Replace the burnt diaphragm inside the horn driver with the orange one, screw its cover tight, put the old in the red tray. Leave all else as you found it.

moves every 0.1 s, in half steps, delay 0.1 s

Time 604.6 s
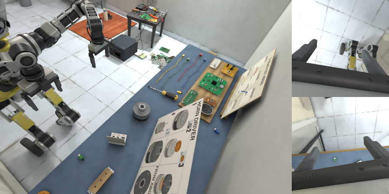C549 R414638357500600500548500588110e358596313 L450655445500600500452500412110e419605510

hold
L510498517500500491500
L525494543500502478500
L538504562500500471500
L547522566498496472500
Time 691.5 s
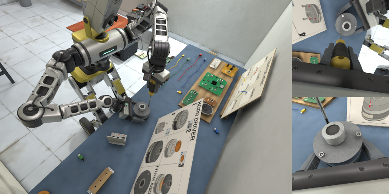C549 R515682376586550509510500400092e405640339 L522637380500600500417500556032e520579452

L499494498500524500500
L499496498498586501500
L501498497498614501500
L499500498500620500500
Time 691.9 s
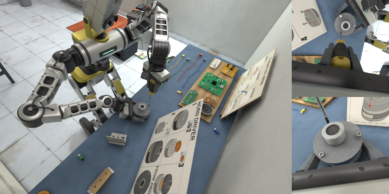C549 R515682376586550509510500400092e405640339 L522636379500600500442500582032e522581452

L499500498500620500500e521516497
L499500498500620500500
L497500499498620501500
L498500501498620501500
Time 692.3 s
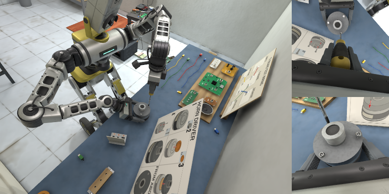C549 R515682376586550509510500400092e405640339 L522636379500600500538500592032e529586451

L498500501498620501500e513512498
L498500501500620500500
L498500501500620500500
L500500500498620501500
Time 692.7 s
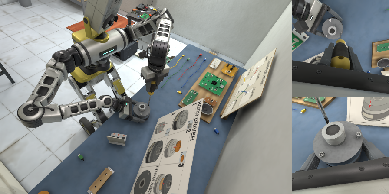C549 R515682376586550509510500400092e405640339 L521636379500600500596500528032e532589450

L500500500498620501500e514516498
L498500501500620500500
L499500503500620500500
L501500502498620501500
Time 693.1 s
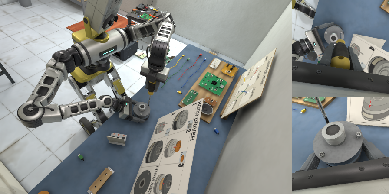C549 R515682376586550509510500400092e405640339 L521636379500600500582500443032e535593449

L501500502500622500500
L501500502500622500500e507514497
L501500502500620500500
L501500502500620500500
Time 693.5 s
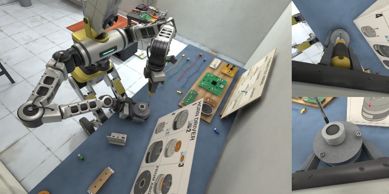C549 R515682376586550509510500400092e405640339 L521636380500600500506500400032e537597448

L501500502500620500500
L502500499498612501500
L502500499500570500500
L500500500500526500500
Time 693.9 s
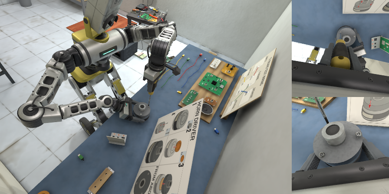C549 R515682376586550509510500400092e405640339 L522636380500600500437500423032e539600447

L500500500
hold
L500500500500502500500
L500504500500516500500
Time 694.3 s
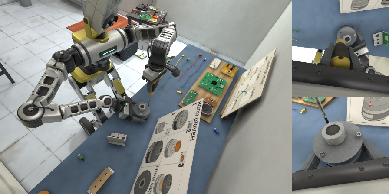C549 R515682376586550509510500400092e405640339 L522636380500600500435500424032e539600447

L500508500500520500500
L500508500500470500500e500492504
L497506499500412500500
L497504499501384502500
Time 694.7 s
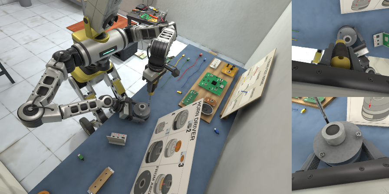C549 R515682376586550509510500400092e405640339 L522637380500600500453500412032e539599448

L497504499501380502500
L497504499501380502500
L496504497501378502500e488482503
L498504496501378502500
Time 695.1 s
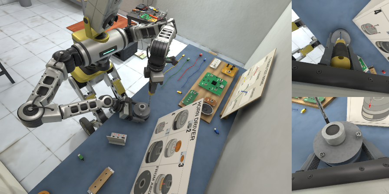C549 R515682376586550509510500400092e405640339 L521637380500600500539500408032e537596449

L498504496501378502500
L498504496501378502500
L498504496500378500500e486480504
L498504496500380500500
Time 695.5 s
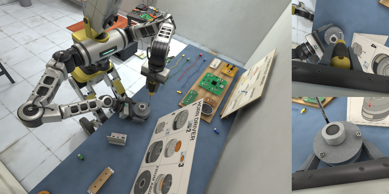C549 R515682376586550509510500400092e405640339 L521636379500600500596500473032e534592450

L499504498500380500500
L499504498501378502500
L501504497501378502500e480478505
L499504498500378500500
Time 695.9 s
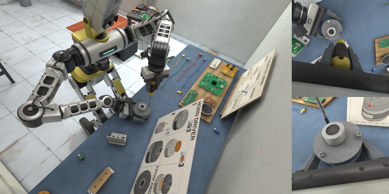C549 R515682376586550509510500400092e405640339 L522636379500600500587500549032e532589450

L499504498500378500500
L499504498500380500500
L501504497501380502500
L500504500500380500500
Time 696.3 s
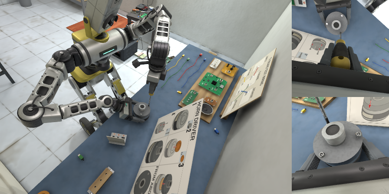C549 R515682376586550509510500400092e405640339 L522636379500600501505499600032e526584451

L500504500500378500500e473480504
L500504500500378500500
L500504500500386500500
L500500500500414500500
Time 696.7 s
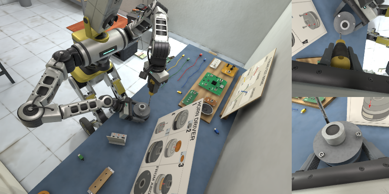C549 R515682376586550509510500400092e405640339 L522636380500600500426500567032e521580451

L500496500500454500500
L499496498500524500500
L499496498498586501500e533518500
L499498498498614501500
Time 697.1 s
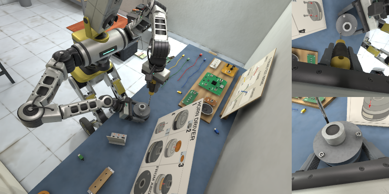C549 R515682376586550509510500400092e405640339 L522636379500600500434500575032e522581451

L499500498498620501500
L499500498500620500500
L499500498500620500500
L499500498498620501500
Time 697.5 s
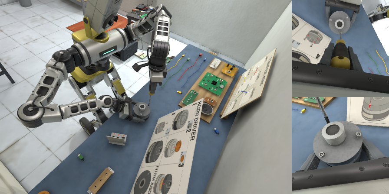C549 R515682376586550509510500400092e405640339 L522636379500600500517500599032e528585451

L497500499498620501500e513512498
L498500501500620500500
L498500501500620500500
L498500501499620503500e514516498
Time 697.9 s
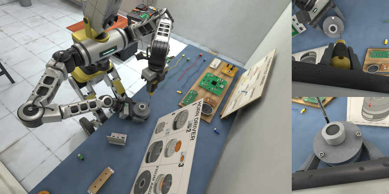C549 R515682376586550509510500400092e405640339 L521636379500600500582500558032e531588450

L498500501499620503500
L498500501498620501500
L501500502500620500500
L501500502500620500500
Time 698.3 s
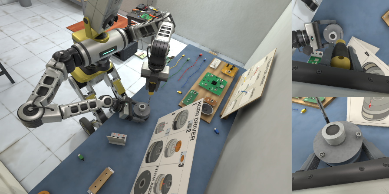C549 R515682376586550509510500400092e405640339 L521636379499600500592501462032e535593449

L499500503500620500500
L499500503498620501500e511512499
L501500502498622501500
L501500502498622501500
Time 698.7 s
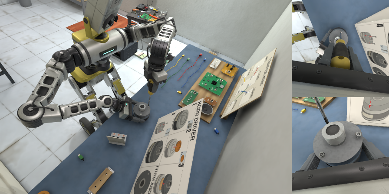C549 R515682376586550509510500400092e405640339 L521636380499600500539500408032e537595449

L503502501500620500500
L503500501499620498500
L502500499499614498500
L502504499500586500500
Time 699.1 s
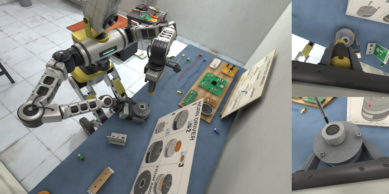C549 R515682376586550509510500400092e405640339 L522636380500600500452500412032e539599448

L500508500500544500500
L498506501500476500500e500494504
L497506499501414502500
L497504499501384502500
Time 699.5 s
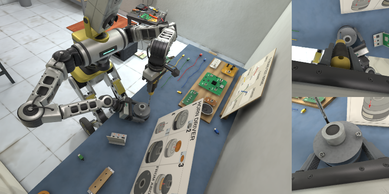C549 R515682376586550509510500400092e405640339 L522636380500600500453500412032e539600448

L497504499501378502500
L497504499501378502500e492482506
L496504497501378502500
L498504496501378502500
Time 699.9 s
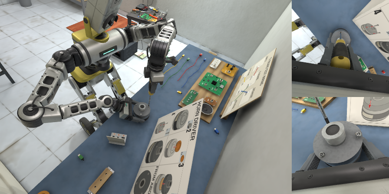C549 R515682376586550509510500400092e405640339 L521636380500600500539500408032e537596449

L498504496501378502500
L498504496501378502500
L496504497500378500500e486478507
L499504498500378500500
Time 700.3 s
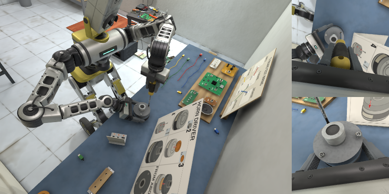C549 R515682376586550509510500400092e405640339 L521636379500600500596500473032e534592449

L499504498501378502500
L501504497501380502500
L499504498500380500500
L499504498500378500500
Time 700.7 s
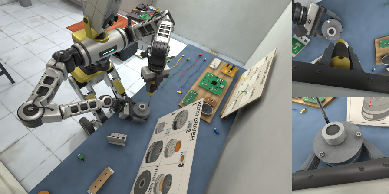C549 R515682376586550509510500400092e405640339 L522636379500600500581499558032e532589450

L501504497501378502500
L502504499501378502500
L500504500500378500500
L500504500500378500500
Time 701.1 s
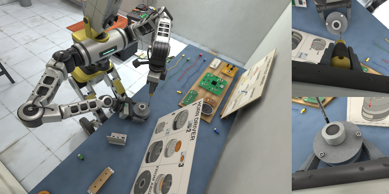C549 R515682376586550509510500400092e405640339 L522636379500600500516500599032e529586451

L500504500500378500500
L500504500500380500500e473478504
L500504500500388500500
L500504500500428500500
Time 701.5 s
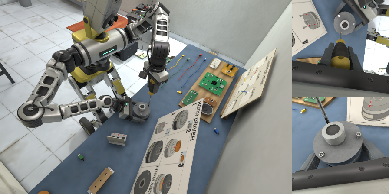C549 R515682376586550509510500400092e405640339 L522636380500600500427500568032e523581452

L499504498500472500500
hold
hold
L500494500498474501500
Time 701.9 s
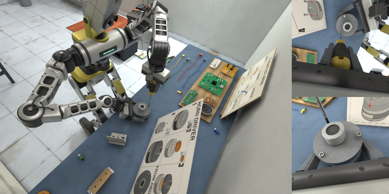C549 R515682376586550509510500400092e405640339 L522636380500600501419500558032e522580451

L500484500498458501500
L498484501500512500500
L497492504500580500500
L498500505500612500500
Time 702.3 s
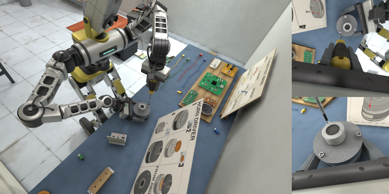C549 R515682376586550509510500400092e405640339 L522634380500600500426500567032e523580452

L495500509500618500500
L488500512500618500500e522508509
L484500514498618501500e520506510
L482500513498618501500
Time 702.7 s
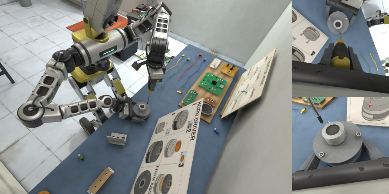C549 R515682376586550509510500400092e405640339 L519634382500600500505500600032e528582454

L479500512500618500500
L476498509500618500500
L473500508500618500500
L473500504500618500500
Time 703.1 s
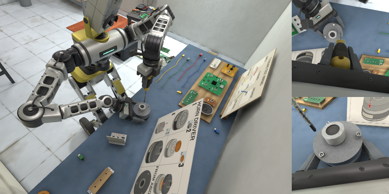C549 R515682376586550509510500400092e405640339 L514634384500600500580500560032e532586454

L471500500500618500500e506516488
L472500498500618500500e502516486
L476500496498618501500e503518483
L479500492501618502500e504522480
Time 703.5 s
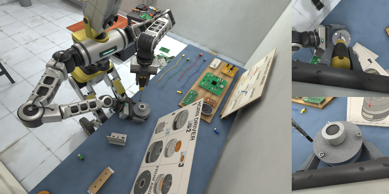C549 R515682376586550509510500400092e405640339 L509634384500600500599500487032e533589452

L482500491500618500500e500522478
L487500491498618501500e501522479
L491500491498618501500e503522483
L495500494500618500500e501520484
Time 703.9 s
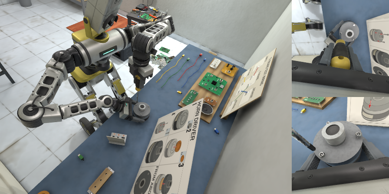C549 R515682376586550509510500400092e405640339 L506634382499600500544500410032e534595447

L496500497500620500500
L499500498500620500500
L502500499500618500500e500502500
L503500501500618500500
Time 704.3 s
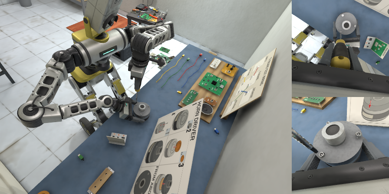C549 R515682376586550509510500400092e405640339 L505634382500600501458500409032e534598445

L503500501498618501500e504500503
L502506499498618501500e503502501
L502510499500610500500
L502508499500570500500
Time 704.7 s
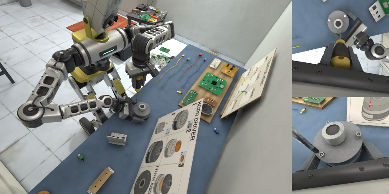C549 R515682376586550509510500400092e405640339 L506635382500600500404500473032e535599445

L500504500500526500500
hold
hold
R500502500500500500490 L499502498
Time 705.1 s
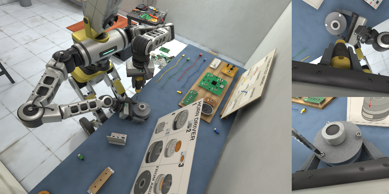C549 R515682376586550509510500400092e405640339 L506636382500600500401500484032e536600444

L499506498499500498500
L499510498
L500510500500494500500
L500506500501454502500
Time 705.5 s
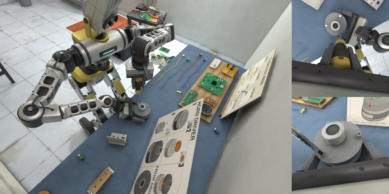C549 R515682376586550509510500400092e405640339 L505637382500600500402500482032e536601444

L500504500500410500500e497482508
L497504499500390500500
L497504499500386500500
L499504498500386500500
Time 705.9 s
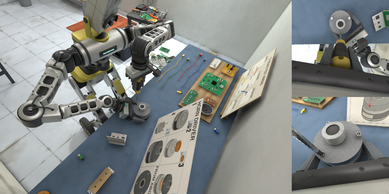C549 R515682376586550509510500400092e405640339 L505637382500600500439501421032e535597446

L499502498498386501500e490478511
L499502498498386501500
L499502498500388500500
L499502498500388500500
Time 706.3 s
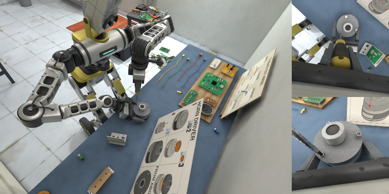C549 R515682376586550509510500400092e405640339 L505637382500600500519500402032e532592447

L499502498500386500500e485474509
L499502498500386500500
L499502498500386500500
L499502498500388500500
